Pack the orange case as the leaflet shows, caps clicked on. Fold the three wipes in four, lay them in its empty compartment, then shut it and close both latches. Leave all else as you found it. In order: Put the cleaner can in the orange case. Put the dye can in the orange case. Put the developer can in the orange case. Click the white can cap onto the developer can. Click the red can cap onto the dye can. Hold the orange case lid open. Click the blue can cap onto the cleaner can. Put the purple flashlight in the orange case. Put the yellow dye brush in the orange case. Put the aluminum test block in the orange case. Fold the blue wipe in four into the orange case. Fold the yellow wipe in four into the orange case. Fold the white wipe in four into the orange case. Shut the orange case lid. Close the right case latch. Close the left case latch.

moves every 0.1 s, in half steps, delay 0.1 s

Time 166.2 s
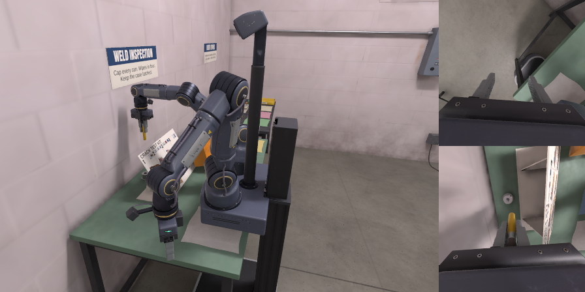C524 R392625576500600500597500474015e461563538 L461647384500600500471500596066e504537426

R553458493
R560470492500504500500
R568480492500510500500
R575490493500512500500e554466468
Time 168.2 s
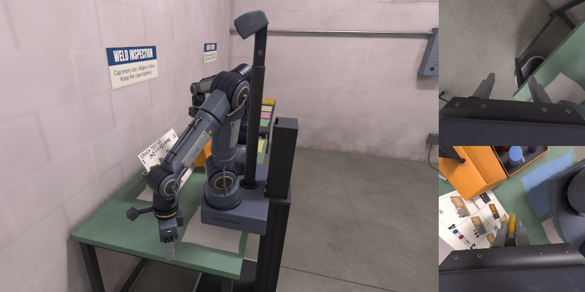C524 R469622571499600500576501436015e520540515 L461647384500600500471500596066e504537426

R569530533500532500500
R568530535500532500500
R568532535501532498500e483496513
R565532534501532498500e482494521
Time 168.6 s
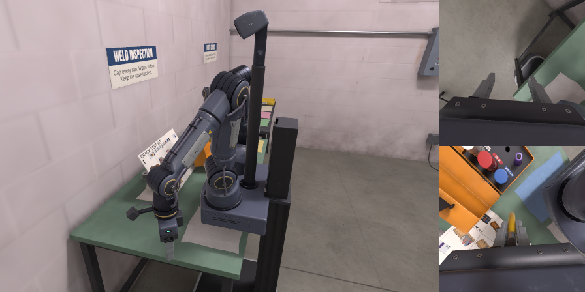C524 R486630578499600500555501417015e517541513 L461647384500600500471500596066e504537426

R561530532500530500500
R556528533500526500500
R552528533501524498500
R548528532501524498500
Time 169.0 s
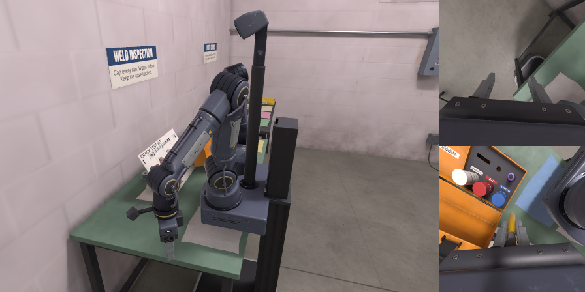C524 R500636585499600500535500406015e513539519 L461647384500600500471500596066e504537426

R544526531501522498500
R542526530500522500500e473492552
R542526532500524500500e461496556
R542528532501524498500e462498561
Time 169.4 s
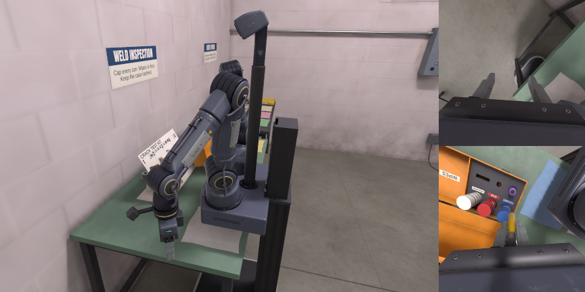C524 R509642592500600500518500402015e508536530 L461647384500600500471500596066e504537426

R539528529501522498500e473498565
R534530525502522501500e485498565
R532532524502520501500e502496566
R526536522500514500500e523496567
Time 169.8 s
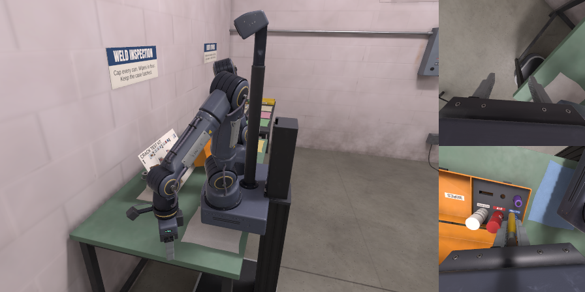C524 R517649598500600500501500400015e502536545 L461646385500600500471500596066e504537426

R521540518
R512544513
R507546509
R506548506
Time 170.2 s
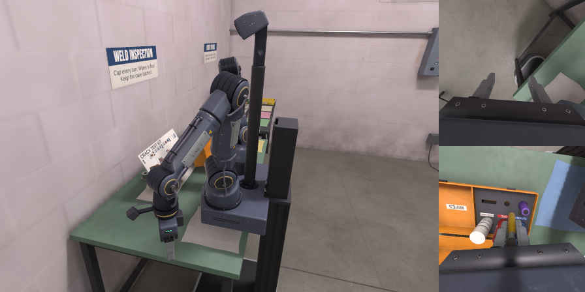C524 R522658602500600500495500400015e509535560 L461647385500600500471500596066e504537426

R504546506
R502526505
hold
hold
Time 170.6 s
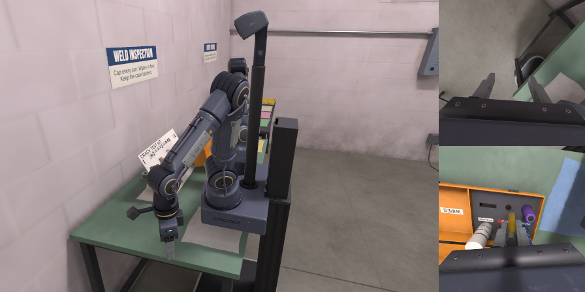C524 R523667604500600500495500400015e519536573 L461646385500600500471500596066e504537426

hold
R500500500
hold
R502504501
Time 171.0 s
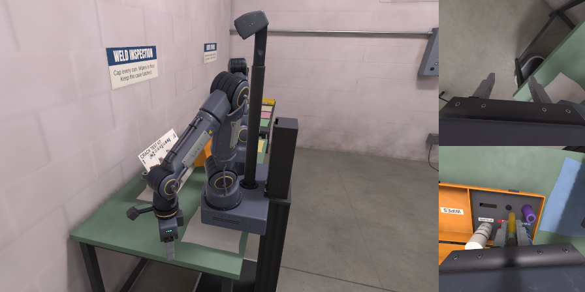C524 R523667604500600500495500400015e519536573 L461647385500600500471500596066e504537426

R504510501500504500500e529504519
R502512505500508500500e536506523
R503512510500508500500e512508521
R504516508500506500500
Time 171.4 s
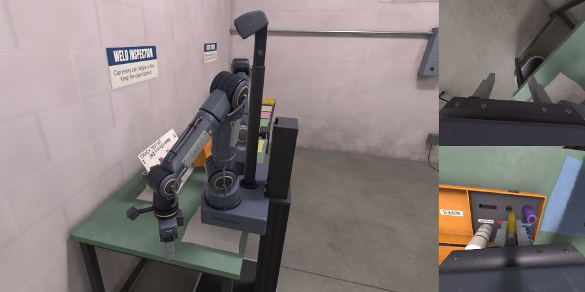C524 R523668604500600500492500400015e524537576 L461646385500600500471500596066e504537426

R504522508500508500500
R505528510500514500500
R504530508500512500500
R502524501
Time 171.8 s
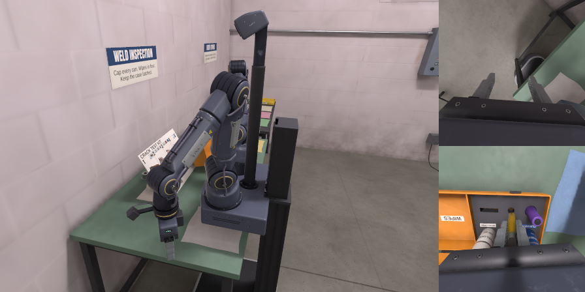C524 R524673606501600500485500401015e519540583 L461646385500600500471500596066e504537426

R502518501
R501518498
R500518500
R500518500
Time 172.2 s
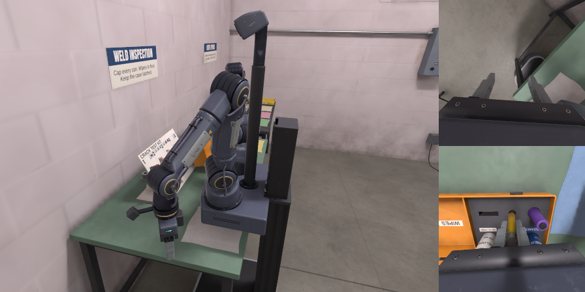C524 R524678606501600500483500402015e516543590 L461646385500600500471500596066e504537426

R502512501
R503504499
hold
hold
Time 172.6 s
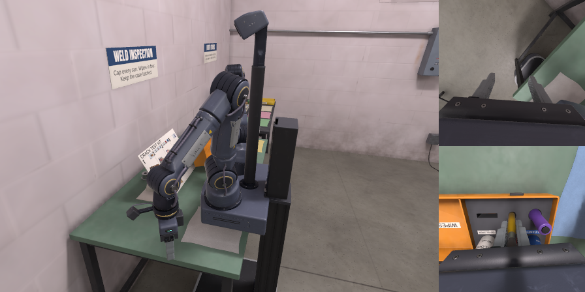C524 R524681606501600500483500401015e516546593 L461646385500600500471500596066e504537426

hold
hold
hold
R498500499
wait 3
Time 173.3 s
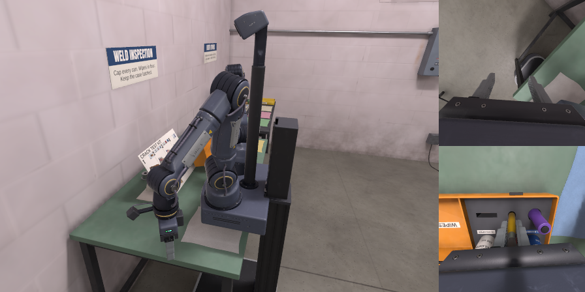C524 R523681606500600500483500401015e516545593 L461646385500600500471500596066e504537426

R503502499
R503506499
R501508498
R500510500
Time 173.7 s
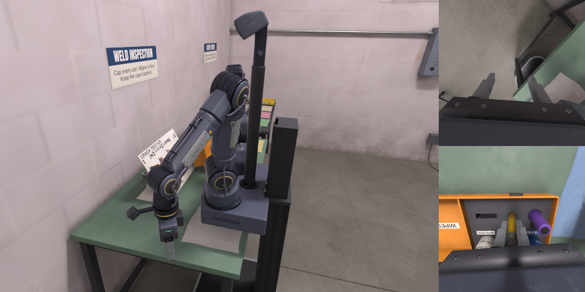C524 R524682606500600500483500401015e517546594 L461646385500600500471500596066e504537426

R500510500
R502508501
R500512500
R500516500
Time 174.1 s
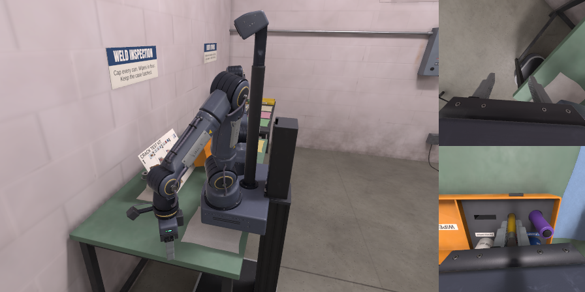C524 R524684606501600500483500402015e517548597 L461646385500600500471500596066e504537426

R502518501
R500518500
R500518500
R500516500
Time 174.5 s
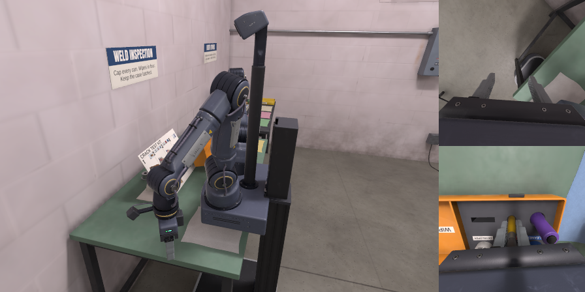C524 R523688606501600500483500401015e520551601 L461646385500600500471500596066e504537426

R500510500
hold
R500502500
hold
R500502500500500500514
R500500500
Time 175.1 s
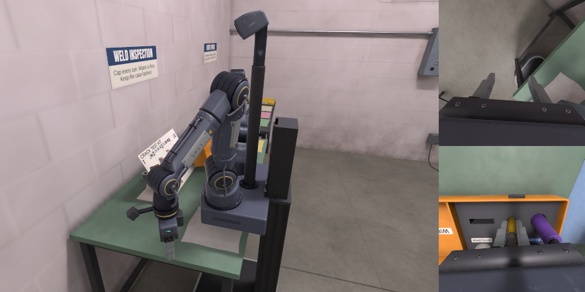C524 R524690606500600500483500402015e521553604 L461647385500600500471500596066e504537426

hold
R502498501
hold
hold
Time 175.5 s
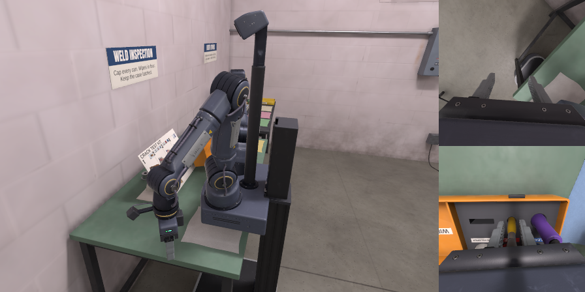C524 R524690606501600500483500402029e521553604 L461646385500600500471500596066e504537426

hold
R500500500
hold
hold
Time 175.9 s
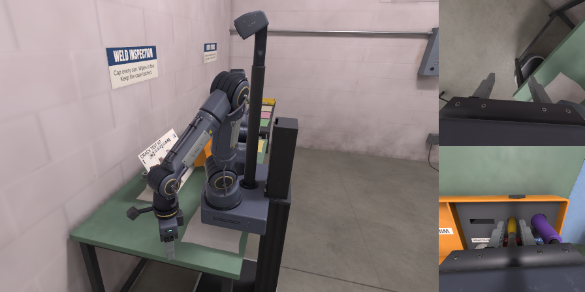C524 R524690606501600500483500402029e521553604 L461646385500600500471500596066e504537426

R500470500
R500442500e465450430
R498430499e481444417
R501436498e507452420
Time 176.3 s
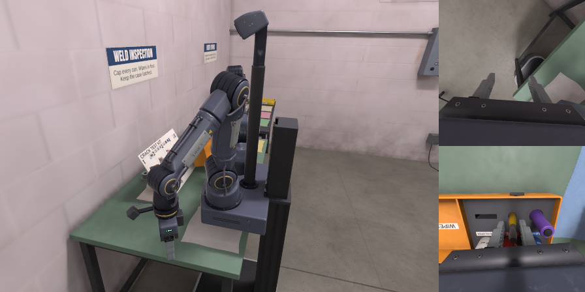C524 R523682606500600500483500401029e518547596 L461646385500600500471500596066e504537426

R497444501e532462428
R497454503e556472439
R497456503e589482447
R494450504498496499506e633496449
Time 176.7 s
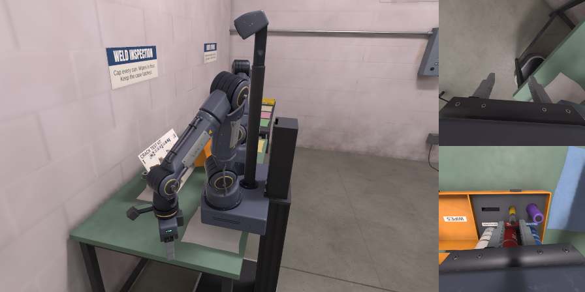C524 R523670607500600500483500401029e524539580 L461647385500600500471500596066e504537426

R492438512500490500500e644510447
R488426521501488498513e620518449
R486424522501488498500
R481422525500486500507
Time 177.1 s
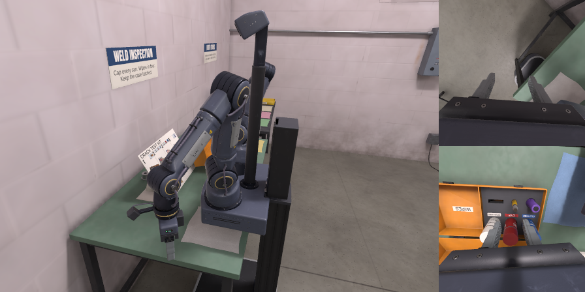C524 R520656609500600500489500401042e552540569 L462646385500600500471500596066e504537426

R477422524500486500500
R472426526500486500506
R468430529500486500500e508506507
R463438533499484502503e496502518
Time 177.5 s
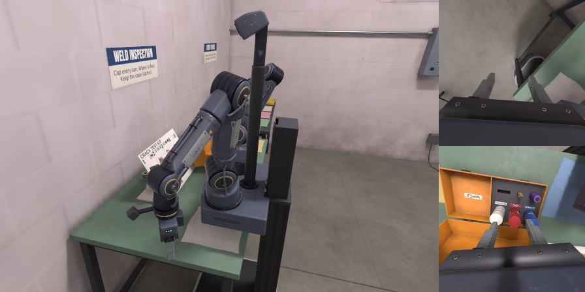C524 R516641614500600501498501400055e562543565 L461646385500600500471500596066e504537426

R456444540499484504500e483496524
R451450542498484506504
R446456545498484506500
R443458546500486506503
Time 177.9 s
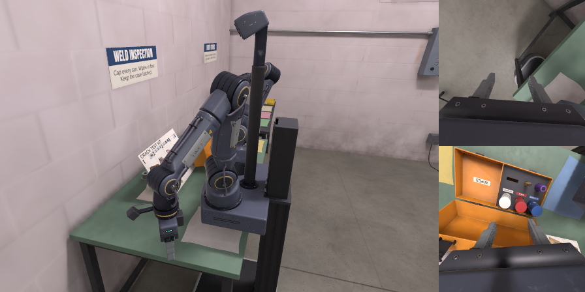C524 R506627624497600500511500401062e559542569 L461646385500600500471500596066e504537426

R442462545500486506500
R442468545500486506503
R438472544500484506500
R433480538501488504500
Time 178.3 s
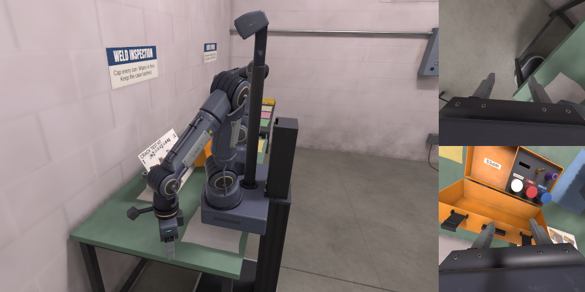C524 R494620632494600499521500402068e545539575 L461646385500600500471500596066e504537426

R428488534
R429500528
R426506525
R426510525499500502503
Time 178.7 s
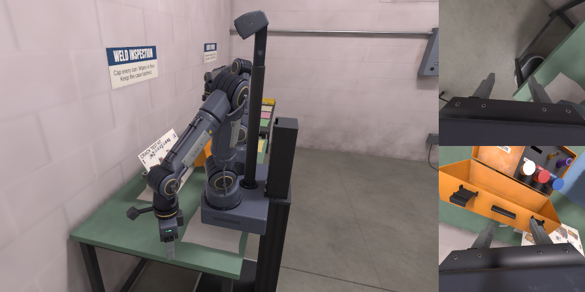C524 R479618639492600498526500403068e525538578 L461646385500600500471500596066e504537426

R424512524
R422514521500500500504
R423514519
R430516518
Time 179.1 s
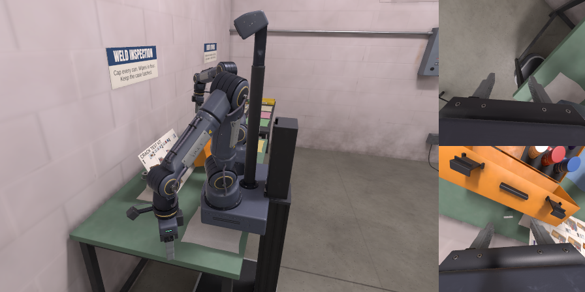C524 R460621645492600497526500403072e506541582 L461646385500600500471500596066e504537426

R435520515
R443526512
R454534509
R461540507
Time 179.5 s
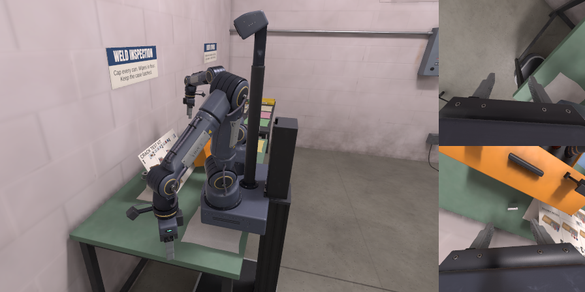C524 R445626648492600497526500403072e493548585 L461646385500600500471500596066e504537426

R469544504
R472546501
R477548500
R479548499
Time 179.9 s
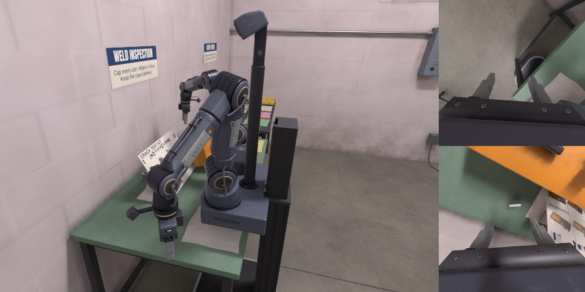C524 R439635649492600498526500404072e485553588 L461646385500600500471500596066e504537426

R482548498
R486546497
R492546497
R497544497
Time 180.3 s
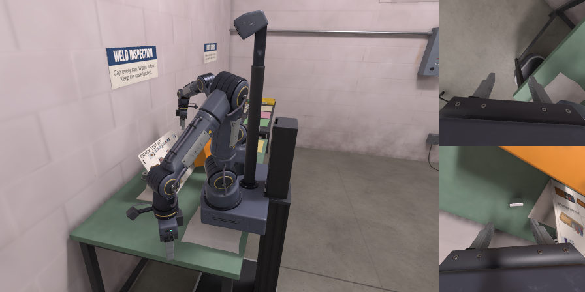C524 R434647649492600498526500403072e480558590 L461646385500600500471500596066e504537426

R498544495
R499544496
R502544494
R502544494
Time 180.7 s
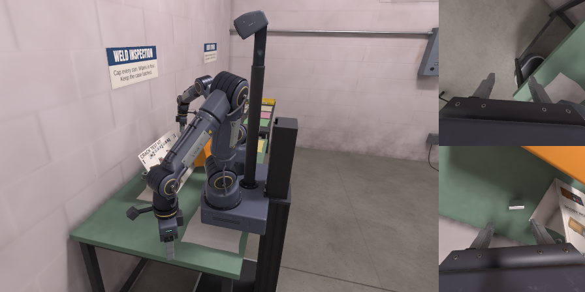C524 R433656648492600498526500403072e477562591 L461646385500600500471500596066e504537426

R502542494
R504544495
R502544494
R501534496
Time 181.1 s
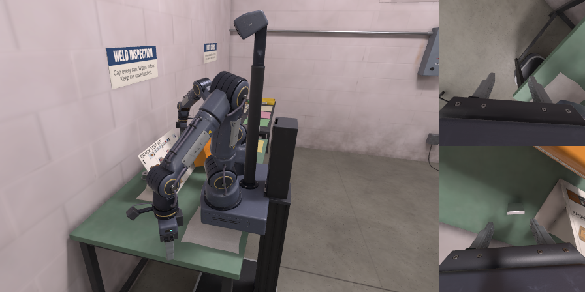C524 R434666647492600498526500403072e474565593 L461646385500600500471500596066e504537426

hold
R503500499
hold
hold
hold
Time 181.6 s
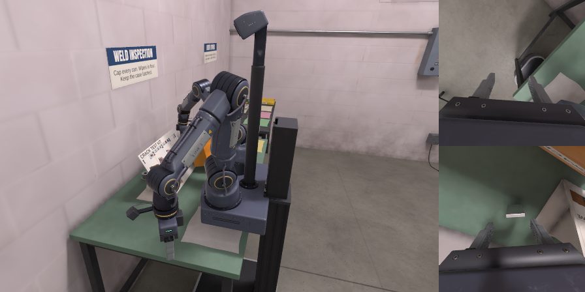C524 R434671646492600498526500403072e473567594 L461646385500600500471500596066e504537426

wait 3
R501510496
R500524494500502500497
R498530493
R496530492500502500500
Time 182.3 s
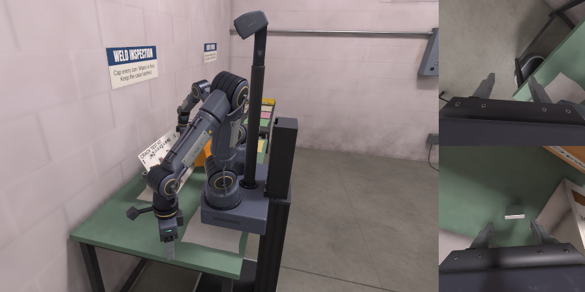C524 R433674645492600498525500403072e472568594 L461646385500600500471500596066e504537426

R497528490
R499528491501502503500
R499526496
R501526498500500500496
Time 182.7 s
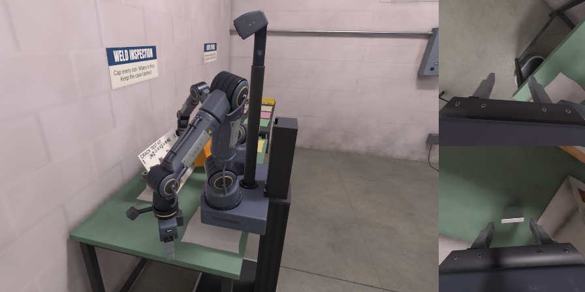C524 R433681644491600498524500403069e470571595 L461647385500600500471500596066e504537426

R501526498
R500526500
R500526500
R503524499
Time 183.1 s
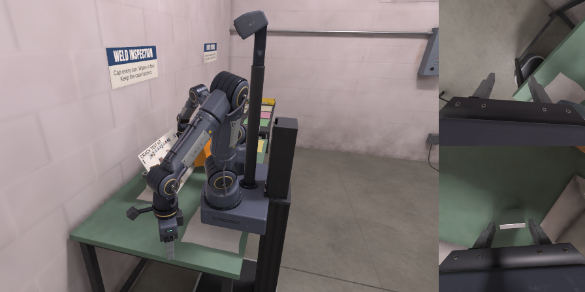C524 R432687644492600498524500403065e469575596 L461646385500600500471500596066e504537426

R503512499
hold
hold
R501500498500500500495
hold
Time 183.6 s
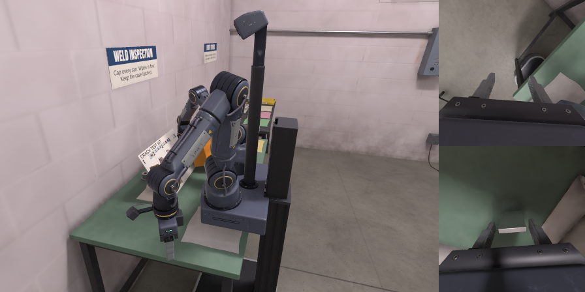C524 R432689644492600498524500403065e468577597 L461646385500600500471500596066e504537426

hold
R502498501
R502498501500500500495
hold
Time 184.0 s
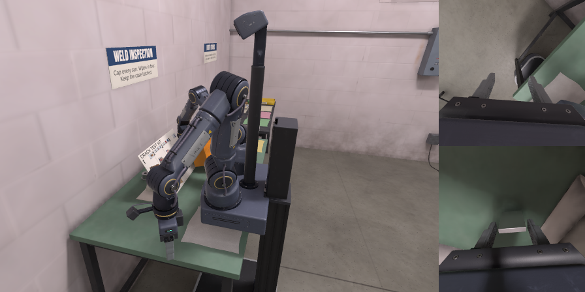C524 R432689644492600498524500403055e468577597 L461646385500600500471500596066e504537426

R503498499500500500495
hold
R502498501500500500495
hold
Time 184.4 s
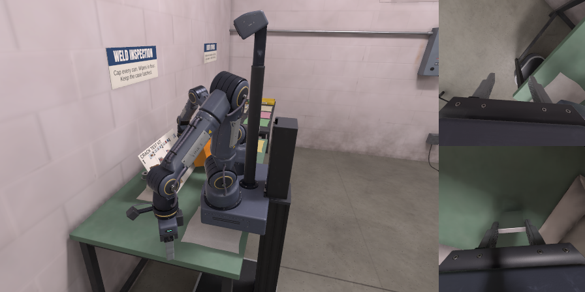C524 R432689644492600498524500403050e468577597 L461646385500600500471500596066e504537426

R502498501500502500495
R503498499500500500504
R501498498
hold
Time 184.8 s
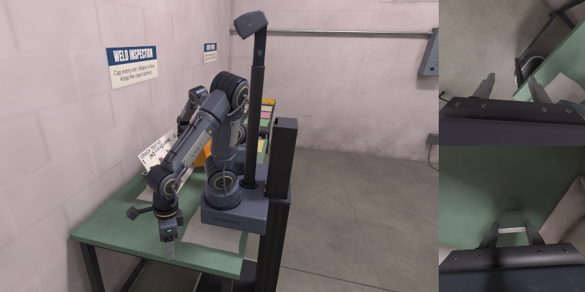C524 R432689644492600498524500403049e468577597 L461646385500600500471500596066e504537426

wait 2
R502492501
R502486501
R502482501
R502482501
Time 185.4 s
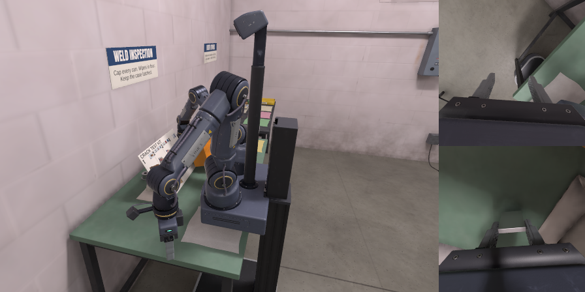C524 R432688644492600498524500403049e468576597 L461646385500600500471500596066e504537426

R504482501
R504480501
R503470503
R504458506
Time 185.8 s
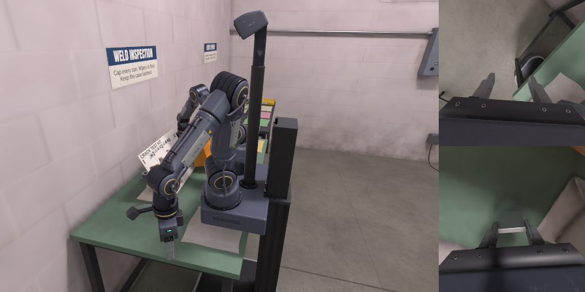C524 R432684644492600498524500403049e469574596 L461646385500600500471500596066e504537426

R504452506
R506452506
R506452506
R504456506
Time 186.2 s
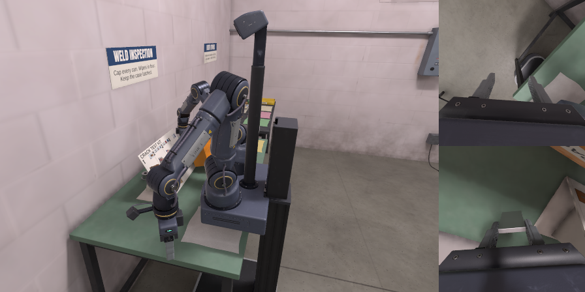C524 R433675645492600498524500403049e472569594 L461646385500600500471500596066e504537426

R503472503
hold
hold
hold
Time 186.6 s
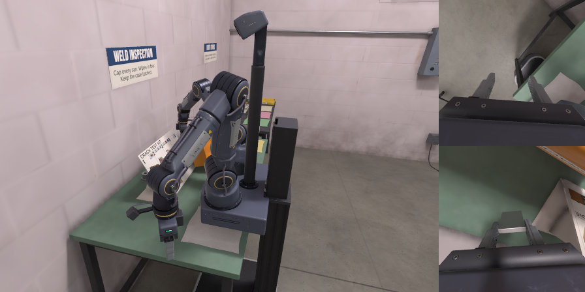C524 R434669646492600498524500403049e473566593 L461646385500600500471500596066e504537426

hold
R503466503
R502434507
R504420508
R504422508
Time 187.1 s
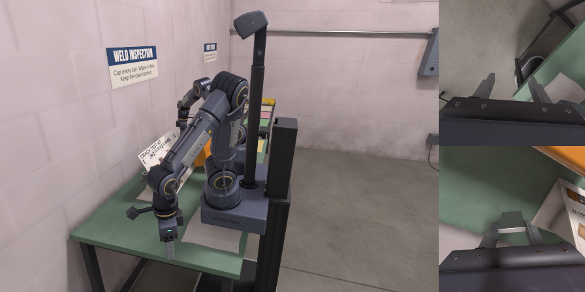C524 R434662647492600498524500403049e475564592 L461646385500600500471500596066e504537426

R506424508
R507424509
R512424508
R516426510
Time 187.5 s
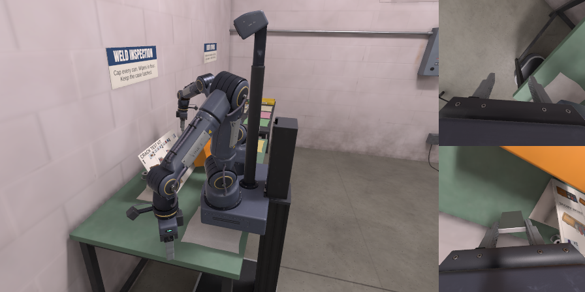C524 R434646649492600498524500403049e480558590 L461646385500600500471500596066e504537426

R518428509
R521428507
R523430508
R527430507
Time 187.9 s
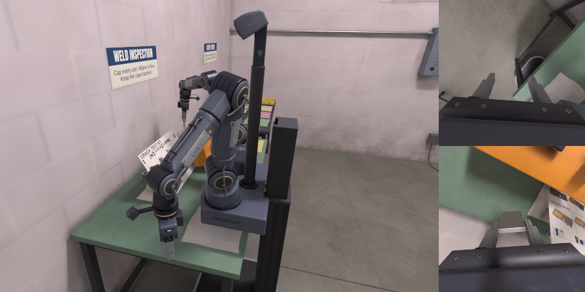C524 R438630651492600498524500403049e485554589 L461646385500600500471500596066e504537426

R533440503
R539448499500502500500
R549462494500504500500
R561472490500508500500
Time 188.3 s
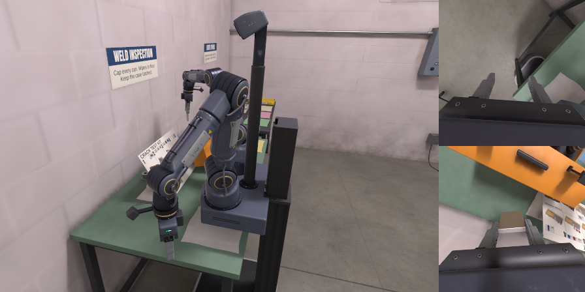C524 R444617652492600498524500403049e491550587 L461646385500600500471500596066e504537426

R571482485500510500500e549468475
R574490482500508500500e554470474
R577496481500508500500
R579498479500508500500
